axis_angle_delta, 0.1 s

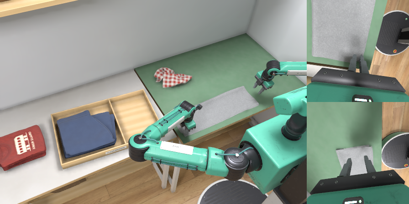R 503 -331 883, 14 3 -99, -99 0 -14, 40. L 467 196 819, 0 -16 -99, -100 0 0, 10. Base. Camera -262 820 2166, 57 -30 -76, -45 -89 3

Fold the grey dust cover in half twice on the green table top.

right position: 0.0 0.0 0.0
left position: -0.1 0.2 -0.3; rotation: 1.00 0.01 0.00 6.7; gripper: 0.6
base: 0.0 0.0 0.0
